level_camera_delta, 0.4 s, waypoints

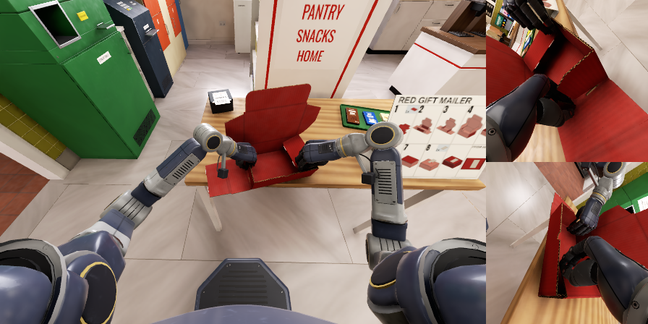R 222 469 348, -6 96 27, -99 -9 9, 0, tips 18 48 121, 24 58 126, 7 54 126, -10 40 66, -21 39 59. L 11 526 386, -1 98 21, -99 2 -16, 0, tips 14 -39 124, 20 -53 125, 4 -52 125, -13 -52 121, -28 -51 109. Base. Head 0 52. Camera 1344, 0 79 62, 100 0 0

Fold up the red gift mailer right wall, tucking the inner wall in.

R504494511499492496514t496479505i499501499m500505500r500500500l500500501 L500511500499500501500t500489496i500507497m501506498r500500500l500500500 E499499
